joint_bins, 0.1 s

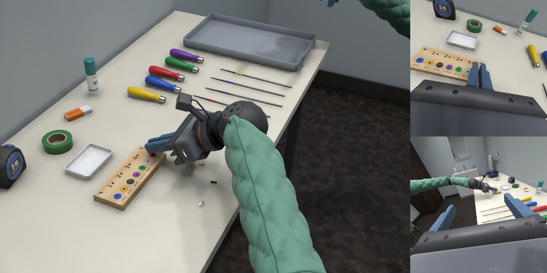R joints 41 47 -24 115 124 -55 135, 705 -163 224, 9 99 -7, 100 -9 2, 110. L joints 70 57 -76 116 -158 66 73, 867 285 41, 87 5 -49, 5 -100 -1, 5. Torso joints 492. Camera 464 927 647, 33 -72 -61, -91 -42 1

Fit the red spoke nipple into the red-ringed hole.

128 128 128 128 128 128 128 255 128 128 128 128 128 128 128 0 128
